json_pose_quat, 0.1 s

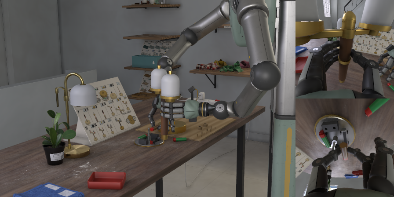R 474 -42 85, 19 28 -94, -89 45 -5, 12, tips 0 -17 144, 23 81 144, 0 13 146, -23 78 145. L 401 210 237, 99 -17 -1, -17 -99 1, 22, tips 0 21 144, 23 -19 146, 0 -19 146, -23 -22 146. Base. Camera 194 1964 653, 15 -97 -21, -99 -15 -2
{"right": {"position": [0.474, -0.042, 0.085], "rotation": [0.157, -0.522, 0.836, 0.070], "gripper": 0.012, "thumb": [0.000, -0.017, 0.144], "index": [0.023, 0.081, 0.144], "middle": [0.000, 0.013, 0.146], "ring": [-0.023, 0.078, 0.145]}, "left": {"position": [0.401, 0.210, 0.237], "rotation": [0.062, 0.709, -0.058, 0.700], "gripper": 0.022, "thumb": [0.000, 0.021, 0.144], "index": [0.023, -0.019, 0.146], "middle": [0.000, -0.019, 0.146], "ring": [-0.023, -0.022, 0.146]}, "base": [0.000, 0.000, 0.000]}

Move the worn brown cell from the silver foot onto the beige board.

{"right": {"position": [0.473, -0.042, 0.101], "rotation": [0.156, -0.522, 0.836, 0.070], "gripper": 0.000, "thumb": [0.000, -0.002, 0.138], "index": [0.023, 0.080, 0.144], "middle": [0.000, -0.009, 0.135]}, "left": {"position": [0.400, 0.211, 0.238], "gripper": 0.008, "thumb": [0.000, -0.008, 0.132], "index": [0.023, -0.002, 0.140], "middle": [0.000, -0.001, 0.138], "ring": [-0.023, -0.004, 0.139]}}
